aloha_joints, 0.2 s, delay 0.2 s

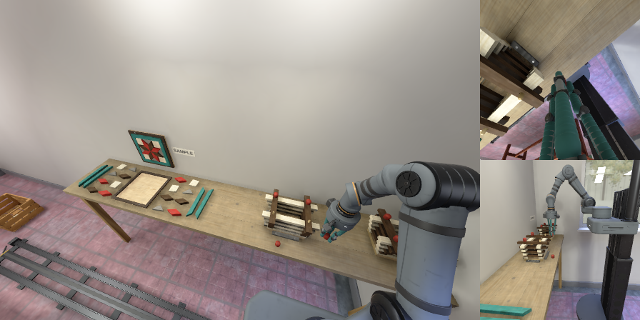R joints 56 -63 30 123 -8 31 -1, 456 -95 144, 0 0 -100, 0 -100 0, 24. Torso joints 871. Base. Camera 21 192 866, 74 21 -64, 27 -96 0
[0.976, -1.092, 0.520, 2.147, -0.146, 0.550, -0.016, 0.19, 0.871, 0.000, 0.000, 0.000]

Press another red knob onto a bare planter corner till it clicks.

[0.810, -1.026, 0.440, 1.976, -0.226, 0.849, -0.001, 0.00, 0.871, 0.000, 0.000, 0.000]
